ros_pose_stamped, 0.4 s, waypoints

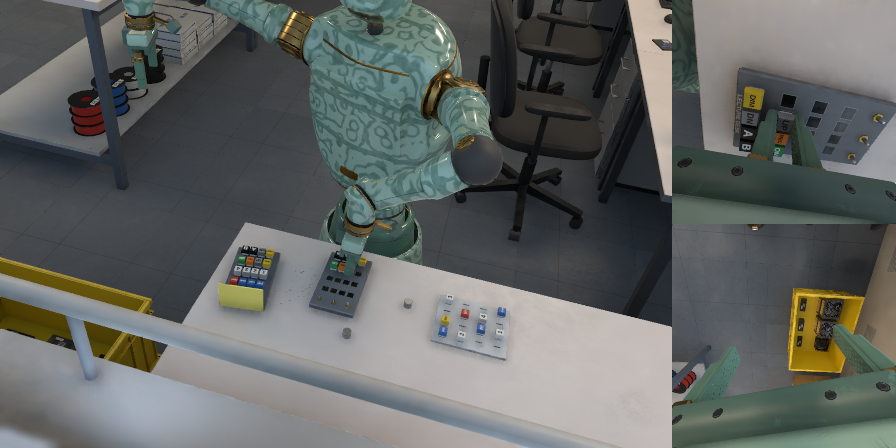R 442 -438 1055, 0 0 -100, 76 65 0, 110. L 391 197 772, 6 -4 -100, 91 40 4, 17. Base. Camera 1284 802 1817, -61 -45 -65, -64 77 7
right_pose: {position: {x: 0.4421, y: -0.4378, z: 1.0548}, orientation: {x: 0.421, y: 0.907, z: 0.001, w: 0.001}}
right_gripper: {position: 0.1100}
left_pose: {position: {x: 0.3906, y: 0.1971, z: 0.7717}, orientation: {x: 0.547, y: 0.837, z: -0.002, w: 0.036}}
left_gripper: {position: 0.0173}
base: {forward: 0.0000, left: 0.0000, turn_left: 0.000}

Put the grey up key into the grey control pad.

right_pose: {position: {x: 0.4425, y: -0.4380, z: 1.0542}, orientation: {x: 0.421, y: 0.907, z: 0.001, w: 0.000}}
left_pose: {position: {x: 0.3913, y: 0.1961, z: 0.7712}, orientation: {x: 0.546, y: 0.837, z: -0.002, w: 0.036}}
left_gripper: {position: 0.0323}
base: {forward: -0.0001, left: 0.0000, turn_left: 0.000}
